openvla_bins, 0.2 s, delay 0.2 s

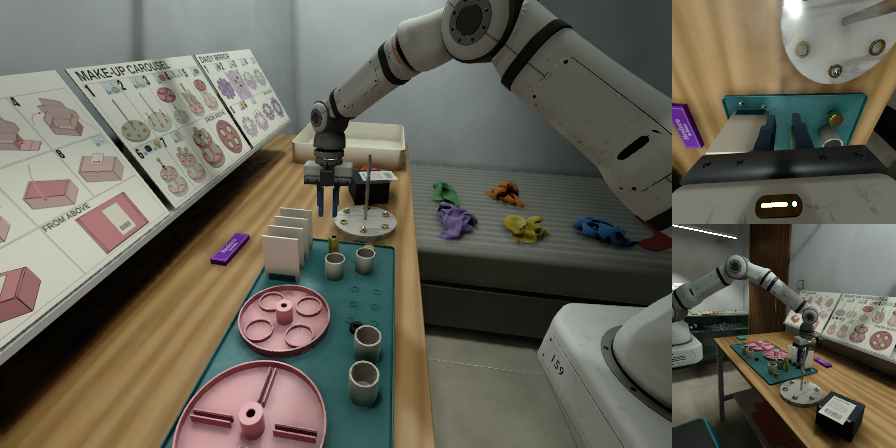R -20 -31 833, -3 92 38, 100 6 -6, 23. Camera 483, 2 -87 -50

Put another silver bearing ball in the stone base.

117 142 134 127 133 131 54
